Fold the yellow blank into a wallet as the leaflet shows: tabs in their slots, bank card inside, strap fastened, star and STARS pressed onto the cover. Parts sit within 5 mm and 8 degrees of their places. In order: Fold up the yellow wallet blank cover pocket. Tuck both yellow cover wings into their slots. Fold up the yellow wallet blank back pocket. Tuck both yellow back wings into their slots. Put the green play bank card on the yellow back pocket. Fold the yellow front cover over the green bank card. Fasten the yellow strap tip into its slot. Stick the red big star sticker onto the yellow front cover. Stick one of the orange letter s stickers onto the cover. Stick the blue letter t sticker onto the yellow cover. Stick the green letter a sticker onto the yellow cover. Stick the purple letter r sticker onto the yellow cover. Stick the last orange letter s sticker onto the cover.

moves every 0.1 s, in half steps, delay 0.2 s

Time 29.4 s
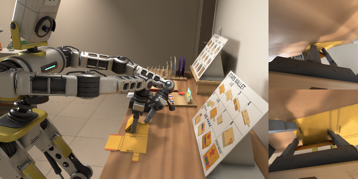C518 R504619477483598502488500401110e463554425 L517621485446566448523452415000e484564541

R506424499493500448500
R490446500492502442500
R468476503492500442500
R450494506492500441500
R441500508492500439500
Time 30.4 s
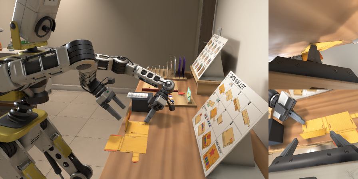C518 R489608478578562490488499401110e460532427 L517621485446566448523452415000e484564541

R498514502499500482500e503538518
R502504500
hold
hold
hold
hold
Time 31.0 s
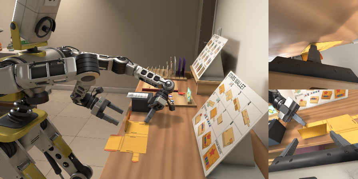C518 R488612479588547490488500401110e461542432 L517621485446566448523452415000e484564541

hold
R520504499
R538506496
R539506493e505508479
R532506497e507522470
R528506497e505520481
R524506498e502508489
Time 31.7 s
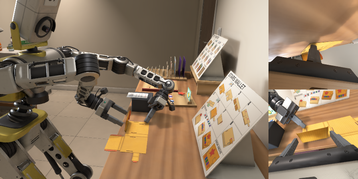C518 R494613478588547489488500401110e462544428 L517621485446566448523452415000e484564541

R514504498
hold
hold
hold
hold
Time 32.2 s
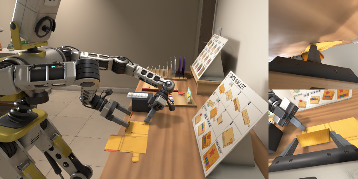C518 R498614477588547490488500401110e462545427 L517621485446566448523452415000e484564541

hold
hold
hold
R506504499501500516500
R510506498503500530500
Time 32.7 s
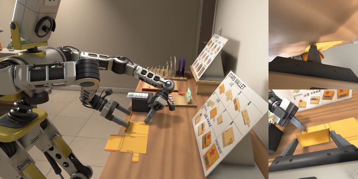C518 R498614477588547490488500401110e462545427 L517621485446566448523452415000e484564541

R512506498504500536500
R512506498504500536500
R512506498504500536500
R510508500504500536500
R508506501506500534500
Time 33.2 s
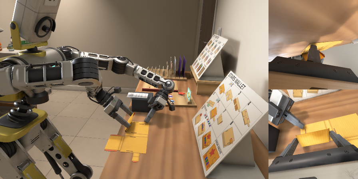C518 R500615477571570491488499401110e463542418 L517621485446566448523452415000e484564541

R506506501505500528500
R506504499503500516500
hold
hold
hold
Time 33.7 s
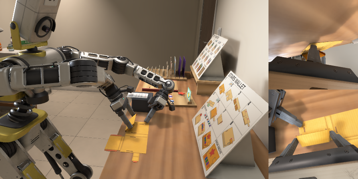C518 R502616477553585494488500401110e463542414 L517621485446566448523452415000e484564541

hold
hold
hold
R502502500500500500497
hold
R502502500500500500497
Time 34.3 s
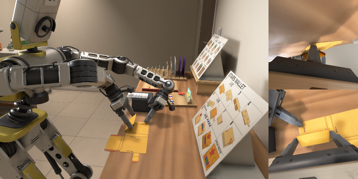C518 R502616477553584494488500401107e463542414 L517621485446566448523452415000e484564541

hold
hold
hold
hold
hold
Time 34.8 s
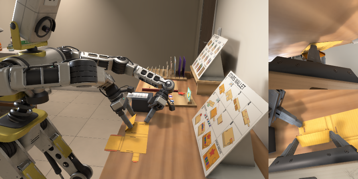C518 R502616477553584494488500401105e463542414 L517621485446566448523452415000e484564541

hold
hold
R500504500
hold
hold
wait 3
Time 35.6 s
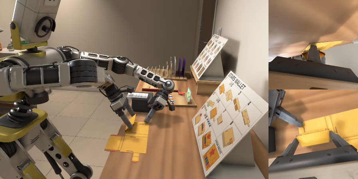C518 R502616477553584494488500401105e463542414 L517621485446566448523452415000e484564541

hold
hold
hold
hold
R506506499501500516500
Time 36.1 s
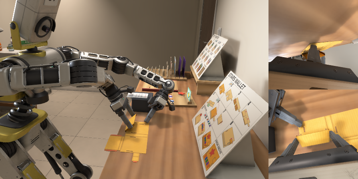C518 R502616477553584494488500401105e463542414 L517621485446566448523452415000e484564541

R508510499503500530500
R510512498504500536500
R508512499504500538500
R508510499504502536500
R508510499504502536500
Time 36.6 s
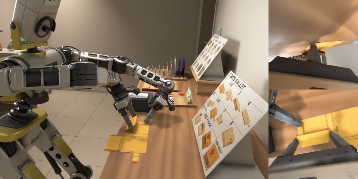C518 R503618477534594496489500401105e463546414 L517621485446566448523452415000e484564541

R508512499504500536500
R506510499503500532500
R504508499503502520500
hold
hold
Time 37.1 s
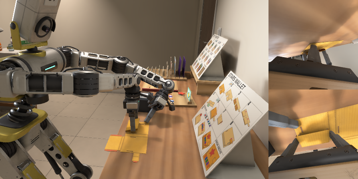C518 R504621477501600500489500401105e463553419 L517621485446566448523452415000e484564541

R502500500500500498500
hold
hold
hold
R504502499501500506500
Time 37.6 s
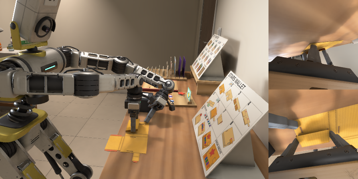C518 R504621477501600500488500401105e463552418 L517621485446566448523452415000e484564541

R504504499502498512500
R504506499501500516500
R502508500501500516500
R502508500503500516500
R502506500502500514500
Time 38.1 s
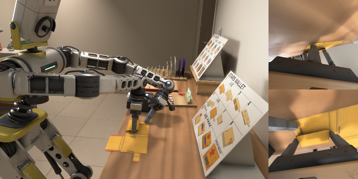C518 R504622476490600501489500401105e463555423 L517621485446566448523452415000e484564541

R502506500500500514500
R500506500502500514500
R500506500502500512500
R500506500500500510500
R500506500499502506500
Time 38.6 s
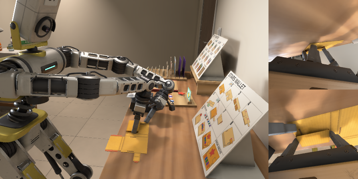C518 R504623476477597503489501401105e462558429 L517621485446566448523452415000e484564541

hold
hold
R502504500500500500505
R500498500 L500512498
R500474498 L500500498
